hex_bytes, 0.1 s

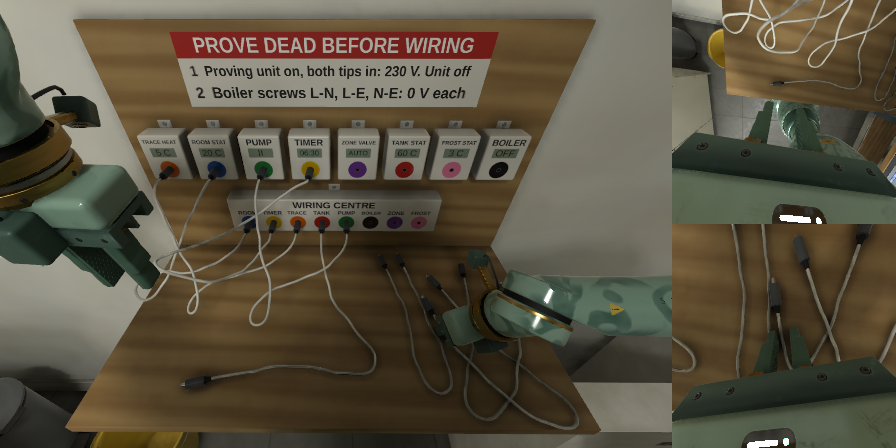R 203 471 285, -14 90 41, 95 1 32, 17. L -214 225 196, 3 99 13, 100 -2 -9, 30. Base. Head 0 39. Camera 591, 0 63 78, 100 0 0

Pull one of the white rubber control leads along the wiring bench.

800801808800800800D7A800800800800800800B92800800800800800
